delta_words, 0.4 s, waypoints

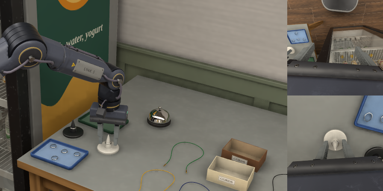R -67 812 1288, 0 100 0, -99 0 12, 36. L -490 532 1338, 0 100 0, -80 0 60, 110. Camera 846, 2 45 89, 100 -5 0

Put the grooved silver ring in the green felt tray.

R right 0 tipaway 0 close 36 L right 0 tipaway 0
